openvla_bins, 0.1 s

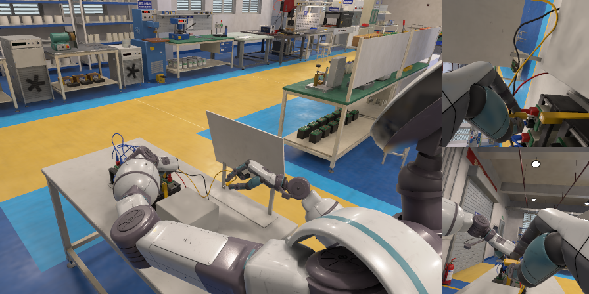R 40 134 1168, -86 41 29, -40 -91 11, 0, tips 22 43 153, 24 70 155, 9 56 79. L -251 114 1373, -29 36 89, -87 29 -40, 0, tips 21 -42 152, 25 -69 154, 9 -56 78. Base. Camera 920, 3 -90 -44

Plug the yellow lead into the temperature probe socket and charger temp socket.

128 128 128 128 128 128 0 128 128 128 128 128 128 128 128 128 127 129 128 129 128 128 0 128 128 128 128 128 128 128 128 128 128 128 128
